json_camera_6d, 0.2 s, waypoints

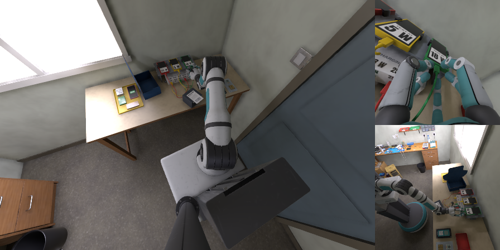R 36 -496 1094, -31 -75 59, 92 -8 39, 35, tips 0 -25 146, 24 -8 147, 15 20 147, -15 20 146, -24 -7 146. Base. Camera 1696, 0 -46 -89
{"arm": {"position": [0.036, -0.496, 1.094], "rotation": [0.243, -0.660, -0.711, 0.918, -0.080, 0.387], "gripper": 0.035, "thumb": [0.000, -0.025, 0.146], "index": [0.024, -0.008, 0.147], "middle": [0.015, 0.020, 0.147], "ring": [-0.015, 0.020, 0.146], "little": [-0.024, -0.007, 0.146]}, "base": [0.000, 0.000, 0.000]}

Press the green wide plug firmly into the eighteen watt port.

{"arm": {"position": [0.040, -0.491, 1.084], "rotation": [0.243, -0.660, -0.711, 0.918, -0.079, 0.388], "gripper": 0.035, "thumb": [0.000, -0.026, 0.146], "index": [0.024, -0.008, 0.147], "middle": [0.016, 0.021, 0.147], "ring": [-0.015, 0.021, 0.146], "little": [-0.025, -0.008, 0.146]}, "base": [0.000, 0.000, 0.000]}
